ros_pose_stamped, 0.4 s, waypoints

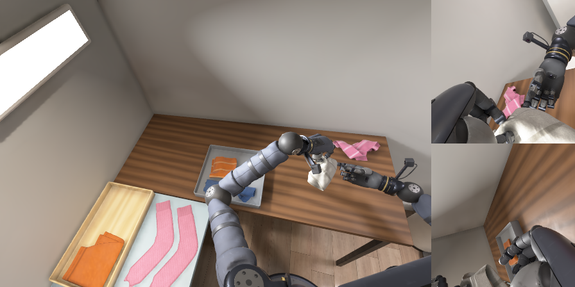R 566 -76 207, -6 92 40, 67 33 -67, 21, tips 15 22 124, 15 72 126, 6 43 74, -10 40 66, -22 39 59. L 555 8 261, 14 -22 -97, -52 81 -26, 0, tips 16 -40 123, 16 -56 125, 7 -45 63, -10 -43 56, -22 -42 51. Base. Camera 54 213 972, 58 24 -78, 21 -97 -14
right_pose: {position: {x: 0.5655, y: -0.0762, z: 0.2071}, orientation: {x: -0.504, y: -0.219, z: -0.284, w: 0.786}}
right_gripper: {position: 0.0205}
right_thumb: {thumb_x: 0.0149, thumb_y: 0.0218, thumb_z: 0.1243}
right_index: {index_x: 0.0155, index_y: 0.0715, index_z: 0.1256}
right_middle: {middle_x: 0.0058, middle_y: 0.0432, middle_z: 0.0742}
right_ring: {ring_x: -0.0100, ring_y: 0.0403, ring_z: 0.0663}
right_little: {little_x: -0.0217, little_y: 0.0388, little_z: 0.0593}
left_pose: {position: {x: 0.5552, y: 0.0084, z: 0.2610}, orientation: {x: -0.279, y: 0.951, z: -0.126, w: 0.035}}
left_gripper: {position: 0.0000}
left_thumb: {thumb_x: 0.0163, thumb_y: -0.0395, thumb_z: 0.1226}
left_index: {index_x: 0.0164, index_y: -0.0563, index_z: 0.1245}
left_middle: {middle_x: 0.0068, middle_y: -0.0447, middle_z: 0.0627}
left_ring: {ring_x: -0.0099, ring_y: -0.0428, ring_z: 0.0556}
left_little: {little_x: -0.0217, little_y: -0.0416, little_z: 0.0510}
base: {forward: 0.0000, left: 0.0000, turn_left: 0.000}

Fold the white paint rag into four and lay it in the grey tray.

right_pose: {position: {x: 0.5672, y: -0.0711, z: 0.2068}, orientation: {x: -0.504, y: -0.220, z: -0.285, w: 0.785}}
right_thumb: {thumb_x: 0.0150, thumb_y: 0.0221, thumb_z: 0.1243}
right_index: {index_x: 0.0154, index_y: 0.0717, index_z: 0.1256}
right_middle: {middle_x: 0.0062, middle_y: 0.0432, middle_z: 0.0736}
right_ring: {ring_x: -0.0101, ring_y: 0.0404, ring_z: 0.0658}
right_little: {little_x: -0.0212, little_y: 0.0390, little_z: 0.0591}
left_pose: {position: {x: 0.5551, y: 0.0082, z: 0.2611}, orientation: {x: -0.280, y: 0.951, z: -0.126, w: 0.035}}
left_thumb: {thumb_x: 0.0183, thumb_y: -0.0648, thumb_z: 0.1105}
left_index: {index_x: 0.0213, index_y: -0.0299, index_z: 0.1110}
left_middle: {middle_x: 0.0067, middle_y: -0.0445, middle_z: 0.0634}
left_ring: {ring_x: -0.0102, ring_y: -0.0425, ring_z: 0.0558}
left_little: {little_x: -0.0213, little_y: -0.0416, little_z: 0.0510}
